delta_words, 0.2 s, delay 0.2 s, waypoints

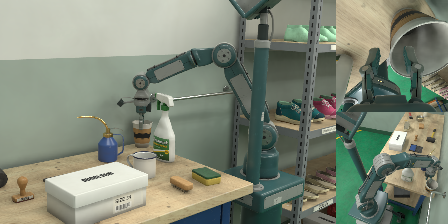R -101 446 1831, 1 99 12, 2 -12 99, 32. Base. Camera 551, 1 20 98, 100 -3 0

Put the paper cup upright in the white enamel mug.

R right 0 tipaway 0 close 32 B499500500
